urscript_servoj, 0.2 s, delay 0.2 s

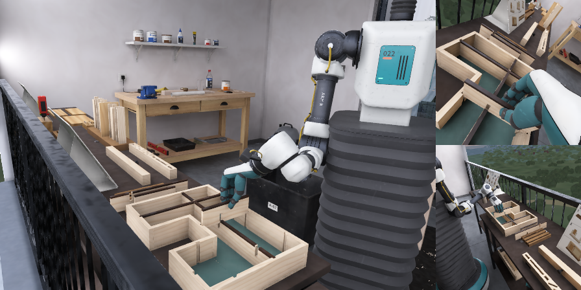R joints 6 2 96 -42 -105 106, 373 -372 108, 16 -15 -98, -39 -92 8, 3, tips 15 37 124, 22 56 126, 4 55 125, -12 52 121, -28 53 109. Torso joints 448. Base. Camera 1127 -64 509, -87 -40 -28, -43 90 3
servoj([0.1047, 0.0390, 1.6678, -0.7308, -1.8257, 1.8560])
rq_move(246)
set_thumb([0.015, 0.037, 0.124])
set_index([0.022, 0.056, 0.126])
set_middle([0.004, 0.055, 0.125])
set_ring([-0.012, 0.052, 0.121])
set_little([-0.028, 0.053, 0.109])
set_torso([0.448])
set_base([0.000, 0.000, 0.0000])

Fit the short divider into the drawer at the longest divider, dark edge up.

servoj([0.0855, 0.0332, 1.6320, -0.7344, -1.7755, 1.8906])
rq_move(255)
set_thumb([0.014, 0.051, 0.119])
set_index([0.020, 0.047, 0.123])
set_middle([0.004, 0.054, 0.125])
set_ring([-0.012, 0.049, 0.119])
